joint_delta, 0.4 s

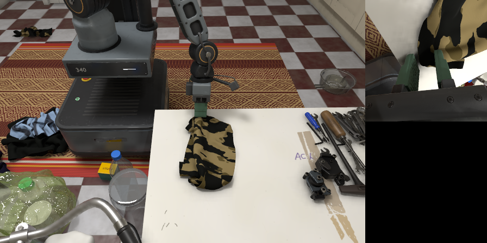R joints -60 44 109 -49 25 19, 336 366 425, 35 -2 -94, 93 -7 35, 28. Torso joints 121. Camera 909 313 983, -69 -1 -73, 0 100 -1

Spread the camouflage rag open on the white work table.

R502472505607512394500
